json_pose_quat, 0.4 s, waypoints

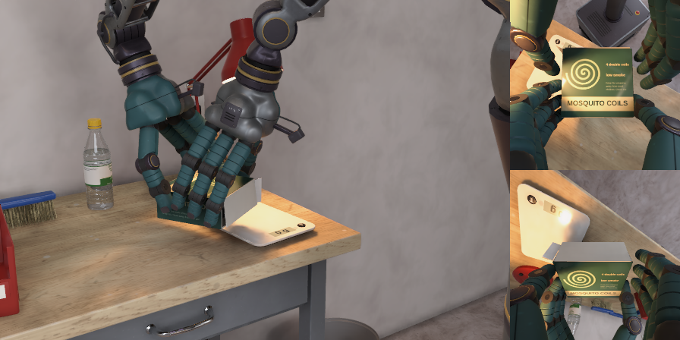R 598 480 130, 20 27 -94, -80 60 0, 179, tips 0 -106 232, 37 101 235, 0 101 235, -37 101 235. L 654 537 125, -25 -32 -91, -79 61 0, 144, tips 0 92 232, 37 -80 234, 0 -80 234, -37 -80 234. Camera -719 715 578, 93 -22 -29, -23 -97 -1
{"right": {"position": [0.598, 0.480, 0.130], "rotation": [0.153, -0.438, 0.883, 0.075], "gripper": 0.179, "thumb": [0.000, -0.106, 0.232], "index": [0.037, 0.101, 0.235], "middle": [0.000, 0.101, 0.235], "ring": [-0.037, 0.101, 0.235]}, "left": {"position": [0.654, 0.537, 0.125], "rotation": [0.185, 0.429, -0.879, 0.093], "gripper": 0.144, "thumb": [0.000, 0.092, 0.232], "index": [0.037, -0.080, 0.234], "middle": [0.000, -0.080, 0.234], "ring": [-0.037, -0.080, 0.234]}}

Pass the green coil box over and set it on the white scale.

{"right": {"position": [0.599, 0.480, 0.127], "rotation": [0.156, -0.438, 0.882, 0.077], "gripper": 0.174, "thumb": [0.000, -0.101, 0.233], "index": [0.037, 0.100, 0.235], "middle": [0.000, 0.100, 0.235], "ring": [-0.037, 0.100, 0.235]}, "left": {"position": [0.655, 0.537, 0.125], "rotation": [0.186, 0.429, -0.879, 0.093], "gripper": 0.130, "thumb": [0.000, 0.084, 0.233], "index": [0.037, -0.075, 0.234], "middle": [0.000, -0.075, 0.234], "ring": [-0.037, -0.075, 0.234]}}
